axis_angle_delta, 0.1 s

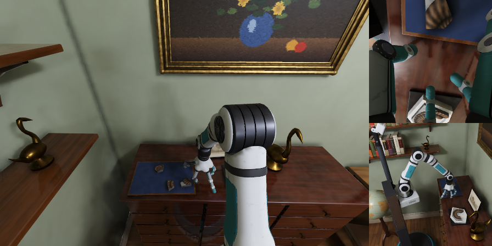R 512 -103 82, 0 -1 -100, 46 -89 1, 76, tips 0 -46 147, 112 -36 130, 27 37 147, -27 37 147, -109 -35 133. Base. Camera 26 159 813, 78 -26 -56, -31 -95 0

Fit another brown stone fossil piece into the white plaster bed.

position: 1.2 5.0 -0.6; rotation: 0.04 -0.01 -1.00 11.5; gripper: 7.6; thumb: 0.0 0.1 0.0; index: 0.2 -0.1 -0.2; middle: -0.1 -0.1 0.0; ring: 0.1 -0.1 0.0; little: -0.4 -0.1 -0.4
base: 0.0 0.0 0.0
